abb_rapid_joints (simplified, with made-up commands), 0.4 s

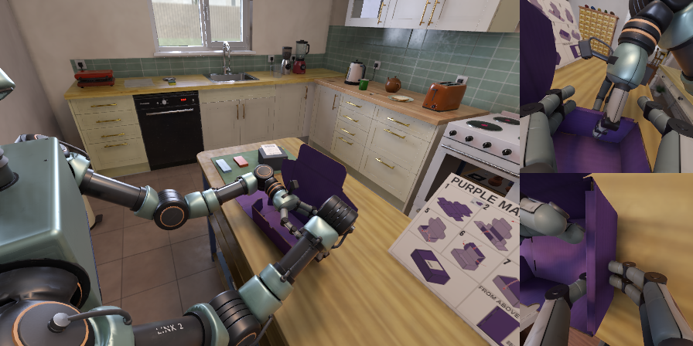R joints 40 -6 80 18 -108 99, 629 -106 891, 17 38 -91, 6 -92 -38, 5, tips 0 -12 145, 12 10 144, -12 10 145. L joints 45 -11 55 68 -85 22, 630 -95 961, 1 -97 -23, -98 -5 18, 89, tips 0 54 146, 12 -52 147, -12 -52 147. Torso joints 644. Base. Camera 193 -442 1473, 50 69 -52, 82 -58 3
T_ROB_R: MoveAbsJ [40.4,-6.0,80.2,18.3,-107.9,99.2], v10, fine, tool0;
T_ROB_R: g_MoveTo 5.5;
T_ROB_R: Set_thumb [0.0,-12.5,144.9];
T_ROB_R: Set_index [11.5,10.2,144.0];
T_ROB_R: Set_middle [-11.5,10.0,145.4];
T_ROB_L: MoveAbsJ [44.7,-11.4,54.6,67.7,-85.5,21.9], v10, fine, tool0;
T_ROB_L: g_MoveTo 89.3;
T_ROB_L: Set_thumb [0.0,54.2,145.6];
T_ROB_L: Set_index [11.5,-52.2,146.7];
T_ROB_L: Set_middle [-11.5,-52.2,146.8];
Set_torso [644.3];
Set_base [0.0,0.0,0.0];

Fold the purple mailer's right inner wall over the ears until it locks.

T_ROB_R: MoveAbsJ [40.2,-5.9,79.2,18.4,-107.1,99.0], v20, fine, tool0;
T_ROB_R: g_MoveTo 0.0;
T_ROB_R: Set_thumb [0.0,2.1,138.4];
T_ROB_R: Set_index [11.5,1.4,140.5];
T_ROB_R: Set_middle [-11.5,-2.0,140.4];
T_ROB_L: MoveAbsJ [44.9,-10.8,51.7,68.3,-84.8,19.4], v40, fine, tool0;
T_ROB_L: g_MoveTo 89.8;
T_ROB_L: Set_thumb [0.0,54.3,145.2];
T_ROB_L: Set_index [11.5,-52.6,146.7];
T_ROB_L: Set_middle [-11.5,-52.6,146.7];
